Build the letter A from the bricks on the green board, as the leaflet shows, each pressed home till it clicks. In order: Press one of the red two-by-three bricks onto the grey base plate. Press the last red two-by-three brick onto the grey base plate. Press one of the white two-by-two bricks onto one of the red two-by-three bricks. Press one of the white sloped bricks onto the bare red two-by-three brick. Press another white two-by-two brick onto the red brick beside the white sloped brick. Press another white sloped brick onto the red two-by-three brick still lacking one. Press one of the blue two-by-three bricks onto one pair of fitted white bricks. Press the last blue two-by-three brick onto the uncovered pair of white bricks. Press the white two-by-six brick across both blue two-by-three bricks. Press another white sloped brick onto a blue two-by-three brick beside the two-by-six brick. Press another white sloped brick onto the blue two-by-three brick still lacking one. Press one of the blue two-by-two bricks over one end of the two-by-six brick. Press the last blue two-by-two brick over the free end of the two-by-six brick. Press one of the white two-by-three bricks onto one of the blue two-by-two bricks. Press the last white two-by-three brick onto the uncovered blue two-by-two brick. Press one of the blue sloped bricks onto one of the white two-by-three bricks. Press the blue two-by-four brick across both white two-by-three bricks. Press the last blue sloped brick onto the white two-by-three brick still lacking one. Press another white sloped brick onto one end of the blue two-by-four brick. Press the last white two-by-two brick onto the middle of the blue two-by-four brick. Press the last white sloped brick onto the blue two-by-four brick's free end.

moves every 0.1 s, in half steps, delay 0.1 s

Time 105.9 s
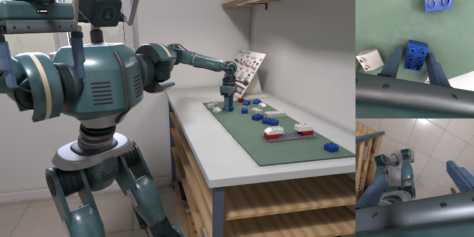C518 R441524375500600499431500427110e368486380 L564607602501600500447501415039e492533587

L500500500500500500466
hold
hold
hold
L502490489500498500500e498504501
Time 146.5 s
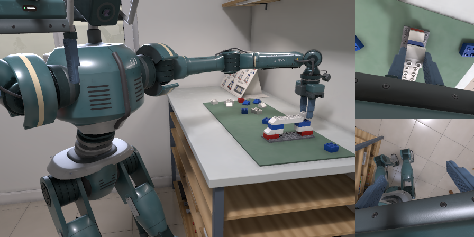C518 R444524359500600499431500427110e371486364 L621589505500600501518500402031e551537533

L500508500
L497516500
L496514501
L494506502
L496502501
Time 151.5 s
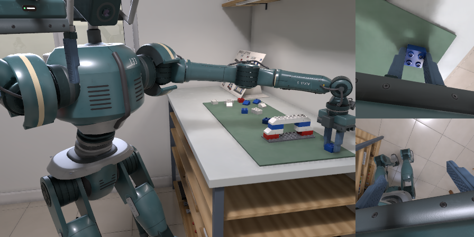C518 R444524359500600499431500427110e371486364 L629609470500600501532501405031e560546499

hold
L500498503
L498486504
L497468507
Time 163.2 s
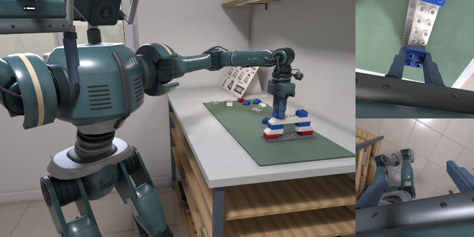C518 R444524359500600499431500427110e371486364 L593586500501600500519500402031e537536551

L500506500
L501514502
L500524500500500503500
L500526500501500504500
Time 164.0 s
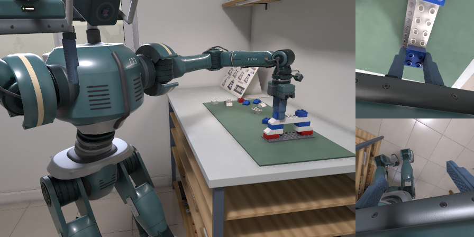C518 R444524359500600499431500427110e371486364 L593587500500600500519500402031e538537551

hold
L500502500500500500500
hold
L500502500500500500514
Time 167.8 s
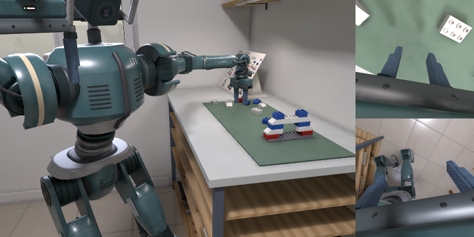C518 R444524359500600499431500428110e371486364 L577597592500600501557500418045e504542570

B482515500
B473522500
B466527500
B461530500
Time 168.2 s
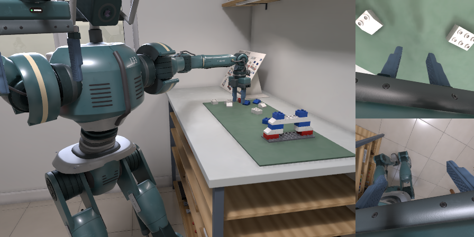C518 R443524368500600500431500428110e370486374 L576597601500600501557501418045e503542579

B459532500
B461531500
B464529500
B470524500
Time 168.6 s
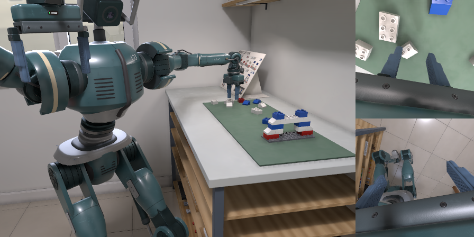C518 R440524391500600499431500427110e367486396 L573597623500600501557500418045e500542601

B477518500
B486511500
B495504500
hold
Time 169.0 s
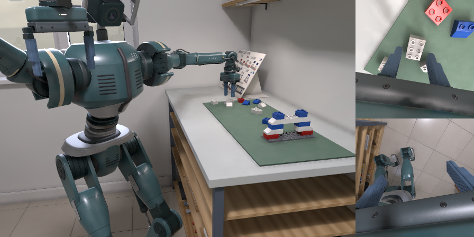C518 R438524405500600499431500427110e365486409 L571597637500600500557500418045e498542615

hold
hold
hold
hold
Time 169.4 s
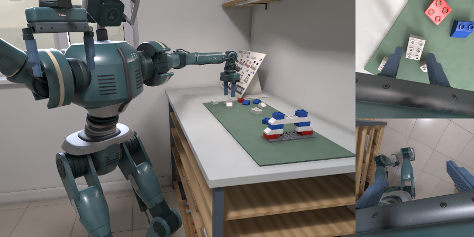C518 R438524404500600499431500427110e365486409 L571597636500600501557500418045e498542615

hold
L499516498
L499532496
L499536496
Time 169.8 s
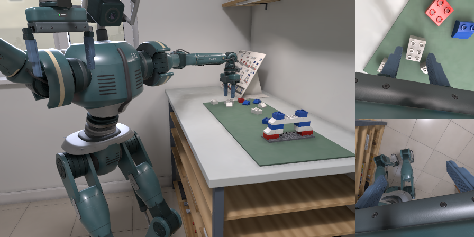C518 R438524404500600499431500427110e365486409 L571600636500600501557500418045e498543615

L499532498
L500526500
L500520500
L500512500
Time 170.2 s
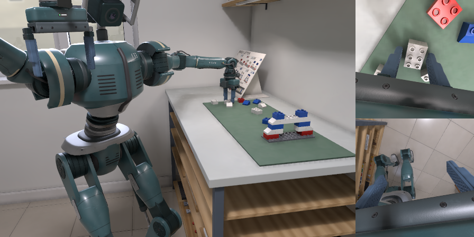C518 R438524404500600499431500427110e365486409 L571606636500600501557500418045e498544615

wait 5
L499500498
hold
hold
hold
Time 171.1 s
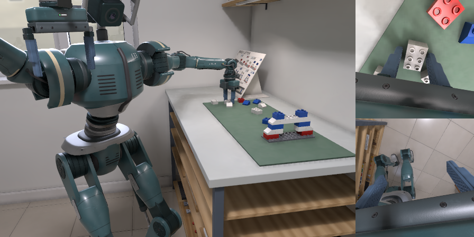C518 R438524404500600499431500427110e365486409 L570607636500600501557500418045e498544615

L502500499500500500460
L502500499500500500460
L500500500500500500460
hold
hold
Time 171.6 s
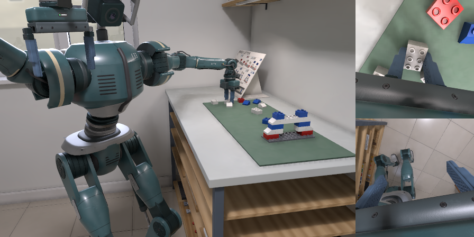C518 R438524404500600499431500427110e365486409 L571607636500600501557500418031e498544615

hold
L499492498
L500474497
L501452492e497490502
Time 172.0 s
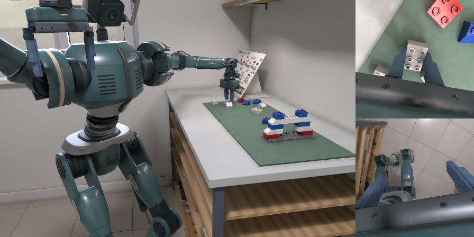C518 R438524404500600499431500427110e365486409 L571604635500600501557500418031e498543615

L505430479500502500500e497486502
L507420458500504500500e501484502
L513426435500506500500e500484500
L516442415500508500500e509486499
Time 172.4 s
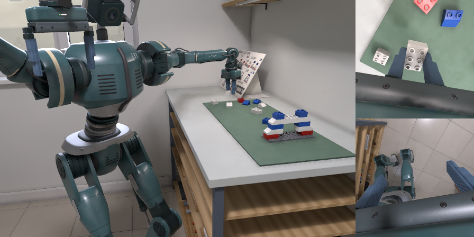C518 R438524404500600499431500427110e365486409 L572590628501600501556500417031e497541615

L518458404500510503500e514494495
L520472397498510501500e524500493
L519482396500508500500
L519488396500508500500
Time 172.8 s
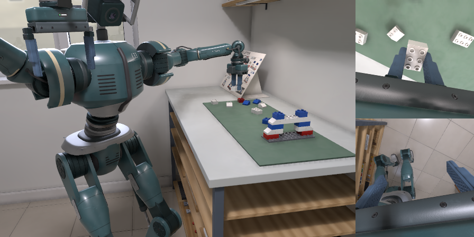C518 R438524404500600499431500427110e365486409 L576582607501600501550500413031e500539614

L521492395500510500500
L521492395500510500500
L521492395498510501500e551500476
L521492395498510501500e556500472
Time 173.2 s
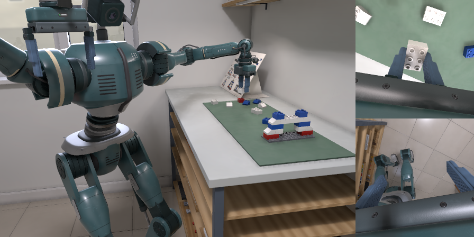C518 R438524404500600499431500427110e365486409 L580580583500600501543501410031e509538611

L521492395500510500500e557498467
L519492396500510500500
L520492393499510498500
L520492393499510498500
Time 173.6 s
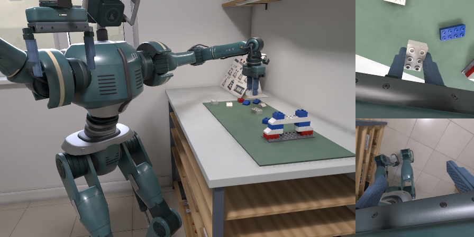C518 R438524404500600499431500427110e365486409 L585578556500600501535500406031e525537601

L521492395500508500500
L522492396500508500500
L521494395500510500500
L519494396500510500500
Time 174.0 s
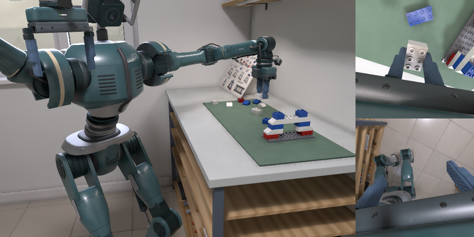C518 R438524404500600499431500427110e365486409 L588577536500600501530501404031e536536591

L521494395499510498500e547492425
L522496396499510498500e545488419
L520498400500508497500
L516504415502508499500
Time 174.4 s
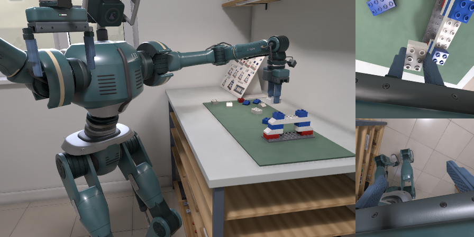C518 R438524404500600499431500427110e365486409 L593576512500600501522501403031e547534574

L512512440500506500500
L506512467
L502506489
hold
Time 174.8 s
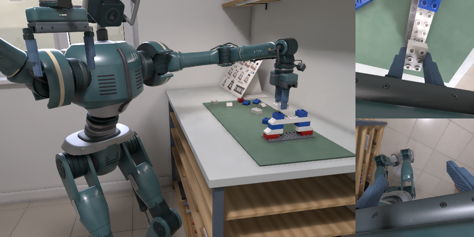C518 R438524404500600499431500427110e365486409 L594578501500600501519501402031e552534562

hold
L500500500
L502508499
L502520496498502501500
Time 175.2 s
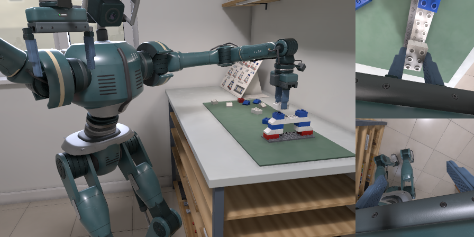C518 R438524404500600499431500427110e365486409 L595579501500600501519501402031e552534562

L500522497
L497514500
L496504501
L498504497
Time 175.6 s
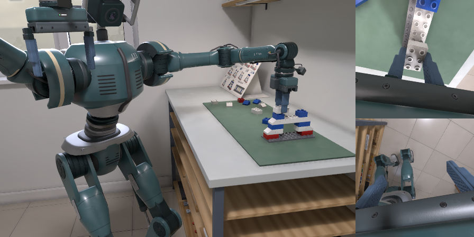C518 R438524404500600499431500427110e365486409 L594582500500600500518500402031e552535562

hold
L500506500
L501508502
L501520502501500502500
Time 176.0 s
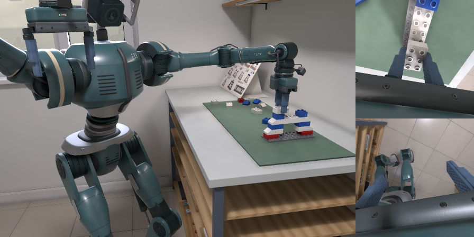C518 R438524404500600499431500427110e365486409 L594582500500600500518500402031e552535562

L501524502502500503500
L501522502
L501518502
L501508502
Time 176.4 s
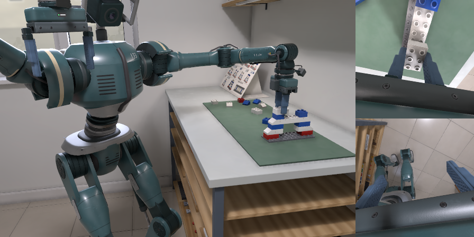C518 R437524404500600499431500427110e365486409 L594583500499600500518500402031e552536561

L501502502502500499500
hold
hold
L501502502500500500514
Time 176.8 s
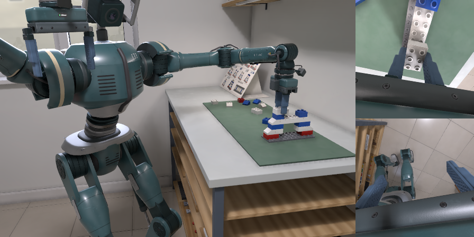C518 R438524404500600499431500428110e365486409 L594583500500600500518500402031e552536562

hold
hold
hold
L500496500
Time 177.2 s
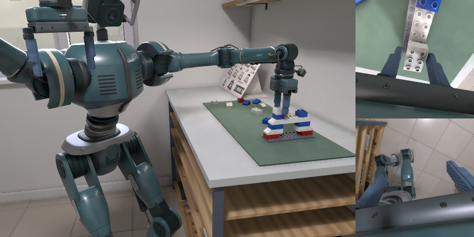C518 R438524404500600499431500427110e365486409 L595583500499600500518500402045e552536562

L500484500
L500466503500502500500
L500442510500506500500
L500430524500512500500
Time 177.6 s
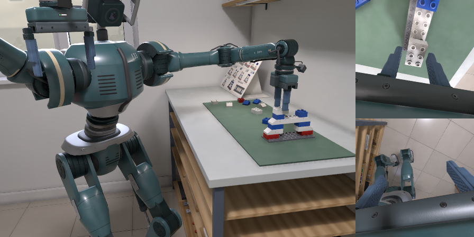C518 R438524404500600499431500427110e365486409 L594578501500600500517500401045e552535562

L500442552500522500500
L500464576500534500500
L502494589499540498500
L501520592500542500500
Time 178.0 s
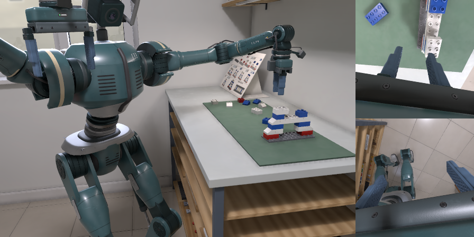C518 R438524404500600499431500427110e365486409 L595567513500600500497500400045e550532568

L501536592500542500500
L501540592500542500500
L501542592500542500500
L500542590500542500500
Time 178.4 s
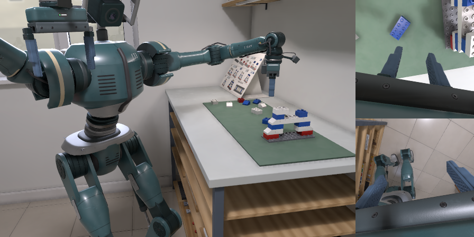C518 R438524404500600499431500427110e365486409 L595574534501600500466500406045e542535583

L500542590500542500500
L501540592500542500500
L501540592500542500500
L502540589500542500500
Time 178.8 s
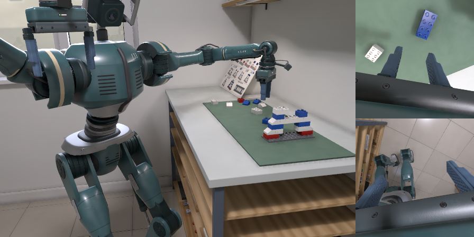C518 R438524404500600499431500427110e365486409 L596584557501600500435500424045e531536596

L502542589500542500500
L502542589500540500500
Re502500499 L501544588500538500500e475506520
L502542579499536498500
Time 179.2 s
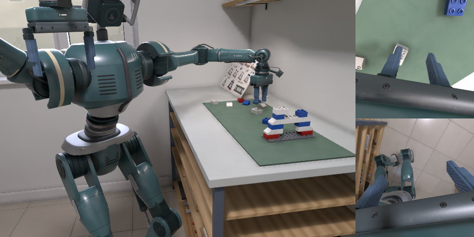C518 R438524404500600499431500427110e365486409 L596592575500600500417500444045e526536601

L502538555499528498500
L500532534500516500500
L500518514500508500500
hold
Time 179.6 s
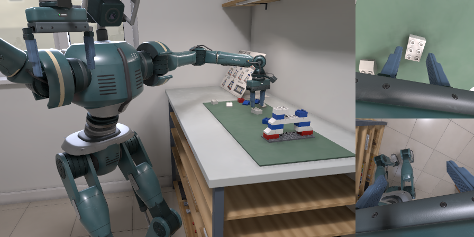C518 R438524404500600499431500427110e365486409 L597600586500600499408500460045e523537603

hold
hold
hold
L500518497
L500534497
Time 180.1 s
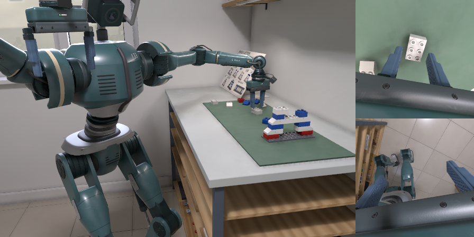C518 R438524404500600499431500427110e365486409 L597601586501600499408500461045e523537603

L500534497
L500524497
L500512500
hold
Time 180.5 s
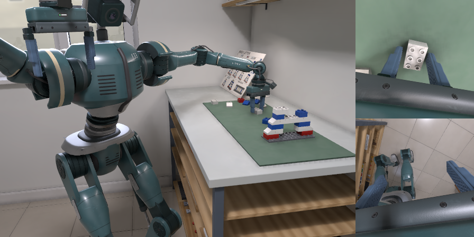C518 R438524404500600499431500427110e365486409 L597607585501600499408500461045e524537602

hold
hold
L500500500500500500460
L500500500500500500460
L500500500500500500460
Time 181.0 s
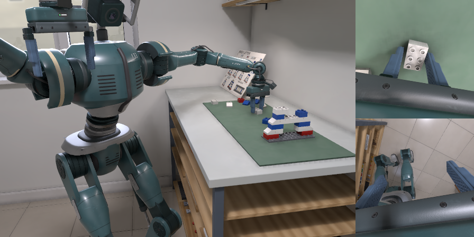C518 R438524404500600499431500427110e365486409 L597607585501600499408500461036e524537602

hold
hold
hold
L501494494500502500500
L504480485500508500500
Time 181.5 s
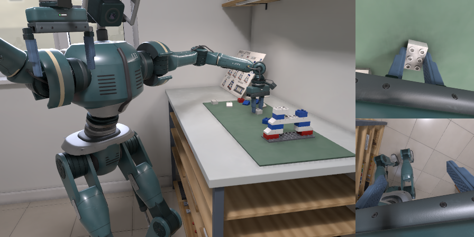C518 R438524404500600499431500427110e365486409 L597607585501600499408500461030e524537602

L507466465500522500500
L513456442500538500500
L518452421500550500500
L520452410500556500500
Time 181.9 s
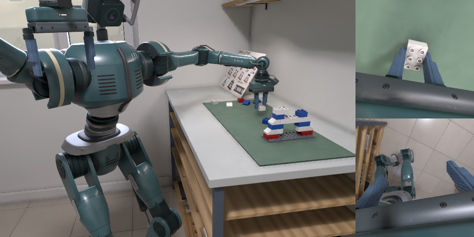C518 R438524404500600499431500427110e365486409 L599599575501600499402500481030e526537600

L519452406500560500500
L520454403500562500500
L522458403500562500500
L523462401500562500500
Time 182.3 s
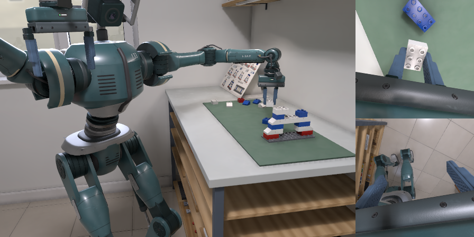C518 R438524404500600499431500427110e365486409 L603589554500600499404500527030e535537592

Re502500499 L523466401500562500500e545488436
L523468401499564498500
L523470398499564498500
L522476396500564500500
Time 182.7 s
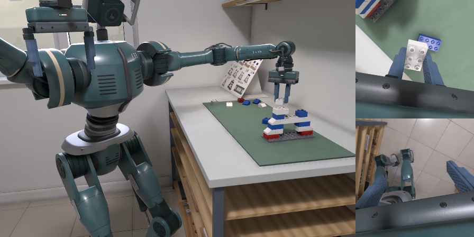C518 R438524404500600499431500427110e365486409 L608582532500600499428500569030e545535577

L523480398502564499500
L522486403499562498500
L518496418499554498500
L513508442499538498500
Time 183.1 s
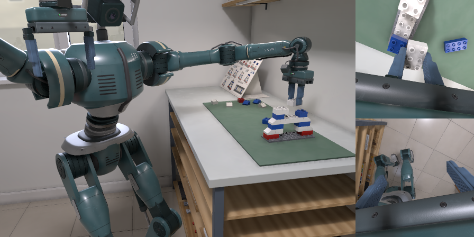C518 R438524404500600499431500427110e365486409 L612578510499600499468500595030e553532558

L509512467500520500500
L504506488500508500500
hold
hold
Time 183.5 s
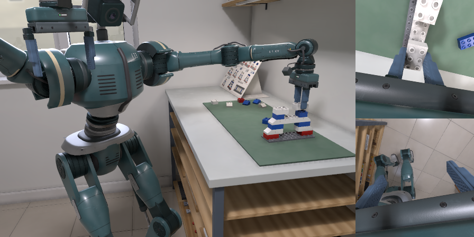C518 R438524404500600499431500427110e365486409 L614580503499600500481500598030e554533549

hold
L501508502
L501514502
L500510503
